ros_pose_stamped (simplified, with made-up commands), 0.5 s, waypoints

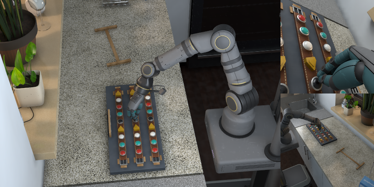R 481 -43 57, 0 0 -100, 76 65 0, 0, tips 13 39 103, 20 43 105, 5 41 104. Base. Camera 512 1194 1481, -3 -69 -72, -100 7 -3
pose: {position: {x: 0.4807, y: -0.0428, z: 0.0569}, orientation: {x: -0.416, y: -0.910, z: -0.001, w: 0.000}}
gripper: {position: 0.0000}
thumb: {thumb_x: 0.0129, thumb_y: 0.0387, thumb_z: 0.1033}
index: {index_x: 0.0196, index_y: 0.0432, index_z: 0.1051}
middle: {middle_x: 0.0049, middle_y: 0.0414, middle_z: 0.1043}
base: {forward: 0.0000, left: 0.0000, turn_left: 0.000}

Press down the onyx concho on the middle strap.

pose: {position: {x: 0.4815, y: -0.0544, z: 0.0578}, orientation: {x: -0.417, y: -0.909, z: 0.001, w: 0.000}}
thumb: {thumb_x: 0.0141, thumb_y: 0.0486, thumb_z: 0.0992}
index: {index_x: 0.0181, index_y: 0.0374, index_z: 0.1028}
middle: {middle_x: 0.0049, middle_y: 0.0369, middle_z: 0.1025}
base: {forward: 0.0001, left: 0.0006, turn_left: 0.000}
